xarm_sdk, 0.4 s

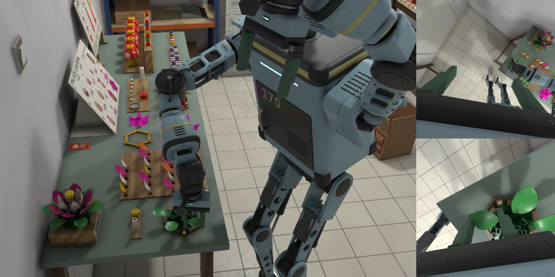R 426 14 44, -3 2 -100, 79 -61 -4, 44. L 446 318 710, 21 0 -98, 0 -100 0, 110. Base. Camera 897 868 1084, -42 -69 -59, -85 52 0
right.set_servo_cartesian([426.0, 13.9, 43.6, -177.7, 0.2, 52.4])
right.set_gripper_position(339)
left.set_servo_cartesian([445.9, 318.0, 709.9, 180.0, -12.4, -0.1])
left.set_gripper_position(850)
base.move(0.0, 0.0, 0.0)

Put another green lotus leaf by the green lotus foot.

right.set_servo_cartesian([425.9, 13.0, 36.6, -177.7, 0.1, 52.4])
right.set_gripper_position(417)
left.set_servo_cartesian([445.8, 317.9, 710.0, 179.9, -12.4, -0.1])
base.move(-0.1, 0.0, 0.0)
